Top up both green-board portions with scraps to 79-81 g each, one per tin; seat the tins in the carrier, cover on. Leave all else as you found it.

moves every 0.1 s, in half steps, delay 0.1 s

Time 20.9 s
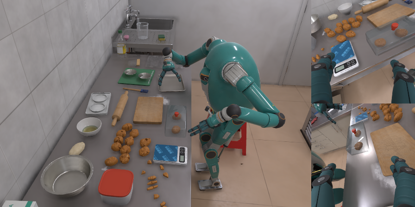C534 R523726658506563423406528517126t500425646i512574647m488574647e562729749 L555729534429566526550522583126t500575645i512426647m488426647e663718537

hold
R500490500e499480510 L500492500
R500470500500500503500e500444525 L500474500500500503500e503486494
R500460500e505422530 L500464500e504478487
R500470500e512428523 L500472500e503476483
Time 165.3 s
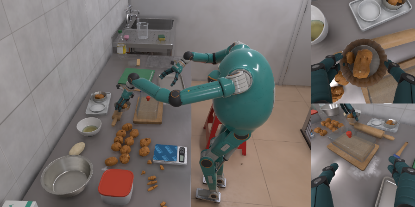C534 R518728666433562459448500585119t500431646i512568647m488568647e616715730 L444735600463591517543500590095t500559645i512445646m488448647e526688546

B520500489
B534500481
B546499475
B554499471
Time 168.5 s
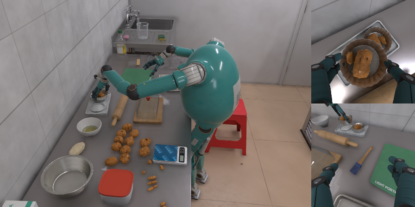C534 R484728704426562472465500594119t500431646i512568647m488568647e592715748 L399740636467591524560500580096t500559646i512445646m488448647e468692566

L474538452
L486546475
L496546490
L499538499
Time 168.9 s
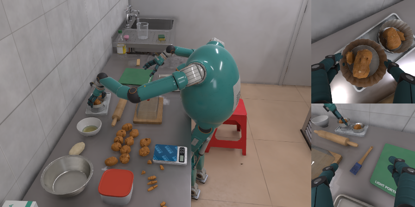C534 R484728704426562472465500594119t500431646i512568647m488568647e592715748 L395750628467591524560500580096t500559646i512445646m488448647e470695564

L500530500
L500524500t500491501i500509501m500507500
L500512500t500497500i500503500m500502500
Lt500501500i500499500m500499500
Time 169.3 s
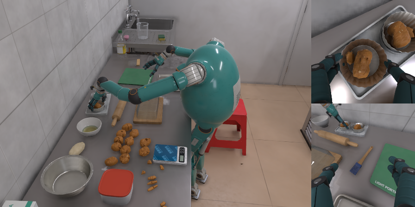C534 R484728704426562472465500594119t500431646i512568647m488568647e592715748 L395755628467591524560500580096t500559646i512445646m488447647e470697565

Lt500502500i500498500m500498500
Lt500503500i500497500m500497500
Lt500504500i500496500m500496500
Lt500508500i500491500m500488500
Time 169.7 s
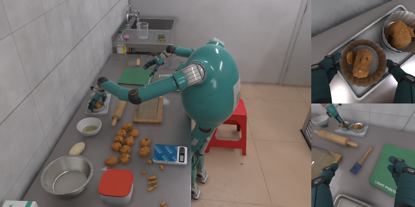C534 R484728704426562472465500594119t500431646i512568647m488568647e592715748 L395755628467591524560500580103t500563646i512441646m488444647e470697565

Lt500505500
Lm500492500
Li500498500
Lt500499500
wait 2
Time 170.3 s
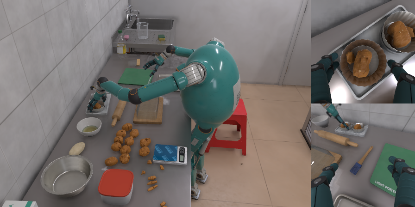C534 R484728704426562472465500594119t500431646i512568647m488568647e592715748 L395755628467591524560500580116t500567645i512434646m488434647e470697565

hold
L500480500
L500458500e497488494
L500438500e494480494
L501434499
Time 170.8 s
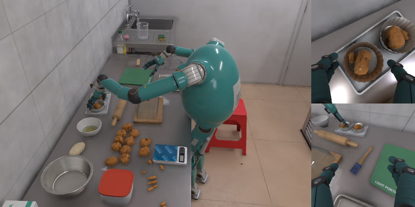C534 R484728704426562472465500594119t500431646i512568647m488568647e592714748 L395747628467591524560500580116t500567645i512434646m488434647e470694564

L500442500
L500460500
L500480500
R500500500
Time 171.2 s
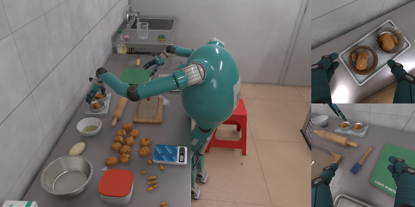C534 R484728704426562472465500594119t500431646i512568647m488568647e592715748 L395737628467591524560500580116t500567645i512434646m488434647e468690563

L500498500
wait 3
Lt500501500
Lt500503500i500498500m500498500
Lt500505500i500495500m500495500
Lt500506500i500493500m500493500
Lt500505500
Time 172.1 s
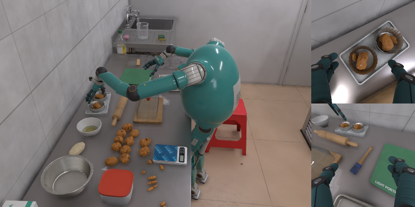C534 R484728704426562472465500594119t500431646i512568647m488568647e592715748 L395737628467591524560500580126t500573645i512427646m488428647e468690563

hold
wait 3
L513496504504502504500t500491500i500509500m500508500
L528494511509504508500t500488500i500513500m500512500
L544490515513508515500t500488500i500512500m500511500
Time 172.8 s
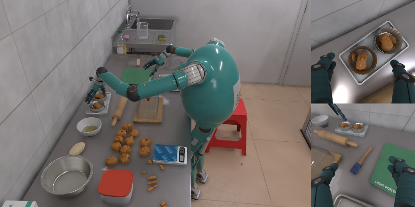C534 R484728704426562472465500594119t500431646i512568647m488568647e592715748 L397737629465590527561500579123t500570646i512431647m488430647e469691559

L557486519517510520500t500491500i500511500m500510500
L564484523520512522500t500493500i500512500m500511500
L567484526521512524500t500494500i500512500m500511500
L568484525523512522500t500494500i500512500m500511500
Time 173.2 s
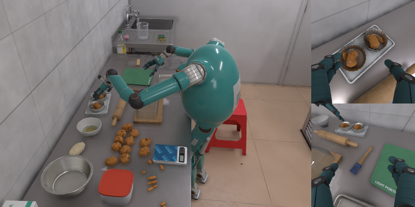C534 R484728704426562472465500594119t500431646i512568647m488568647e592715748 L409733634455579541567500575097t500559646i512446647m488444647e475696546

L568482525521512521500t500494500i500512500m500511500
L572480529517514517500t500493500i500512500m500511500
L578478532511514511500t500492500i500512500m500511500
L582478533507516507500t500491500i500511500m500511500
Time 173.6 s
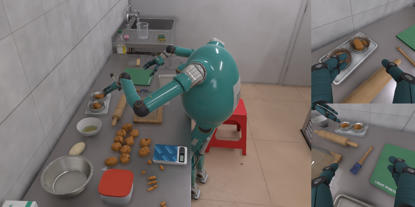C534 R484728704426562472465500594119t500431646i512568647m488568647e592715748 L425729640449565556574500568076t500551646i512459647m488457647e481701538

L585478536504516504500t500491500i500505500m500511500
L581478535501516501500t500491500i500505500m500505500
L574480530501514501500t500491500m500505500e500512511
L555484524503510500500t500500499i500502500m500502500
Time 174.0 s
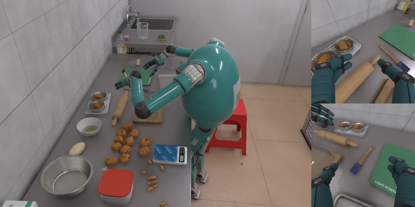C534 R484728704426562472465500594119t500431646i512568647m488568647e592715748 L443724648454562563581500559057t500541646i512467647m488467647e481703539

L535490515501508499500t500497499i500505499m500506499
L518494507t500496500i500501500m500501500
Lt500495500
Lt500495500
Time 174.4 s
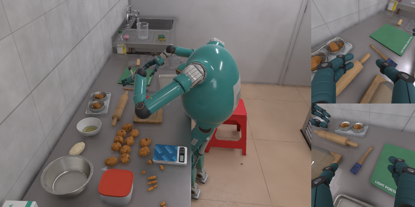C534 R484728704426562472465500594119t500431646i512568647m488568647e592715748 L450722651457562566584500555049t500537645i512470646m488470647e481703540

Lt500498500i500501500m500501500
Lt500497500i500499500m500499500 B499500501
B491498506
L500500500i500499500 B477494516
B463489527
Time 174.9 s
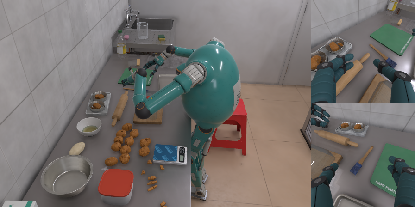C534 R485729702427562471464501593119t500431646i512568647m488568647e594715747 L451722649457562565583499556046t500532645i512469647m488469647e487703537

B453486535
B449485538
B451485537
B459487531
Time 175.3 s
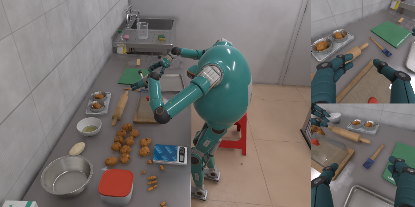C534 R499728688430562464454500589119t500431646i512568647m488568647e602715745 L472721632450562560577500564046t500532645i512469647m488469647e519703524

B472492522
L496502501500500500500 B488496510
hold
hold
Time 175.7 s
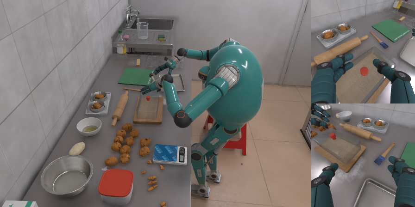C534 R507728682432561460450500586119t500431646i512568647m488568647e606715744 L483721624446561558573500568046t500532645i512469647m488469647e532704520

L496502501
hold
hold
hold
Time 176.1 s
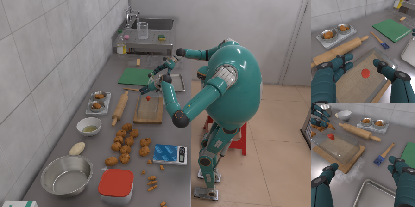C534 R506728683432562460450500586119t500431646i512568647m488568647e605715744 L482721625446562558573500568046t500532645i512469647m488469647e531703521

hold
L517500489
L534500480
L537502477
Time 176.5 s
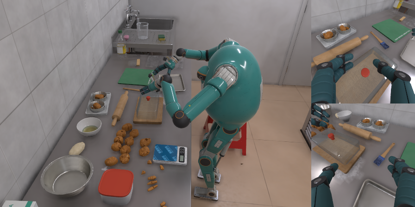C534 R506728683432562460450500586119t500431646i512568647m488568647e605715744 L484722623446562558573500568046t500532645i512469647m488469647e533703518

L531502480
L517500489
hold
L500500500
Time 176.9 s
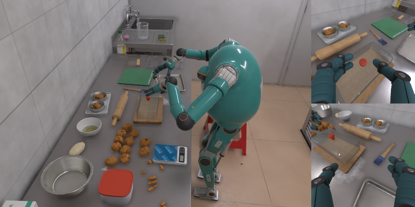C534 R506728683432562460450500586119t500431646i512568647m488568647e605715744 L489722620446562558573500568046t500532645i512469647m488469647e536703515

hold
L499502501
L494514506
L487528513
L483542517
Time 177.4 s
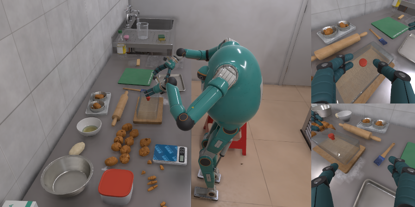C534 R506728683432562460450500586119t500431646i512568647m488568647e605715744 L488725621446562558573500568046t500532645i512469647m488469647e536705516

L483548520
L487544516
L492536509
L497530503
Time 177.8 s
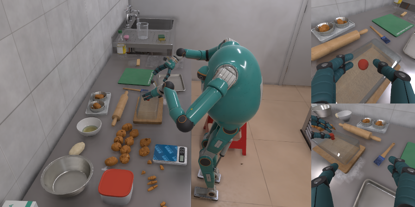C534 R506728683432562460450500586119t500431646i512568647m488568647e605715744 L485734624446562558573500568046t500532645i512469647m488469647e537711520

L500526500
L500514500
L500506500
hold
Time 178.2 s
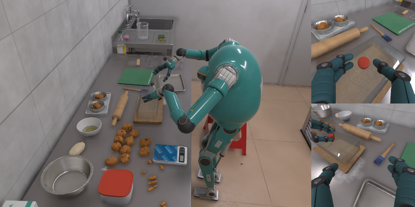C534 R506728683432562460450500586119t500431646i512568647m488568647e605714744 L485737624446561558573500568046t500532645i512469647m488469647e538712520

Lt500496500i500504500m500504500
Lt500495500i500505500m500505500
Lt500495500i500505500
Lt500495500i500505500m500505500
Lt500495500i500505500m500505500
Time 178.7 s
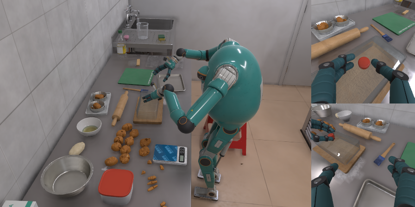C534 R506728683432562460450500586119t500431646i512568647m488568647e605715744 L485737624446561557573501568037t500527645i512474647m488470647e538712520

Lt500495500i500505500m500505500
Lt500495500i500505500m500505500
Lt500499500i500505500m500506500
Lt500501500i500505500
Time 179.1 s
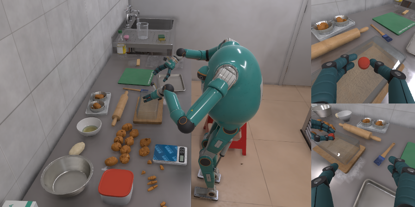C534 R506728683432562460450500586119t500431646i512568647m488568647e605715744 L485737624446561558573501568030t500523646i512480647m488472647e538712520

Li500505500m500506500
Li500505500m500506500
Li500505500m500506500
Li500505500m500507499
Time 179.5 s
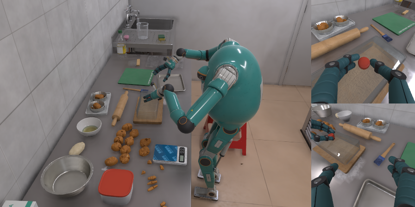C534 R506728683432562460450500586119t500431646i512568647m488568647e605715744 L485737624446561558573501568027t500524646i512485647m488475647e538712520

Li500505500m500507499
Li500501500m500507499
hold
Lm500506500
hold
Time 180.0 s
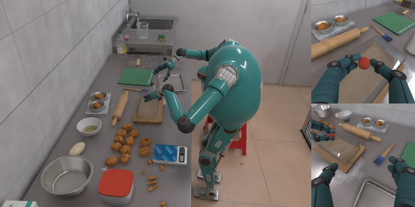C534 R506728683432562460450500586119t500431646i512568647m488568647e605715744 L485737624446561558573501568024t500524646i512486647m488481647e538712520

Lm500505500
Lm500506500
Lm500506500
Lm500507500
Lt500496498i500504498m500504498
Lt500487496i500510496m500510496
Lt500480493i500516494m500516493
Lt500478492i500516493m500517493
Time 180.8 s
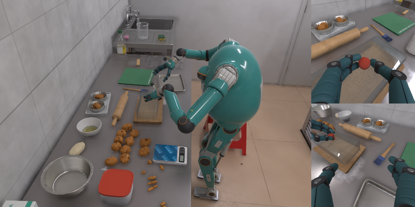C534 R506728683432562460450500586119t500431646i512568647m488568647e605715744 L485737624446561558573501568019t500522645i512488646m488485647e538712520

Li500516493m500517493
hold
L501502499i500516493m500517493
L501488499
L501470499
L500452500t500482493i500514494m500515494
